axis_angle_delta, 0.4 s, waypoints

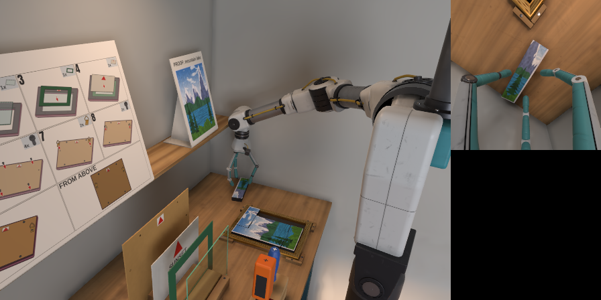R 634 -497 54, 0 0 -100, 94 34 0, 74, tips 0 -44 200, 37 22 200, -38 22 199. Base. Camera -25 639 775, 50 -77 -40, -83 -56 3

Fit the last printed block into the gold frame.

position: 0.1 0.0 -3.3; rotation: 0.13 0.03 -0.99 0.3; gripper: 7.4; thumb: 0.0 0.0 0.0; index: 0.0 0.0 0.0; middle: 0.0 0.0 0.0
base: 0.0 0.0 0.0
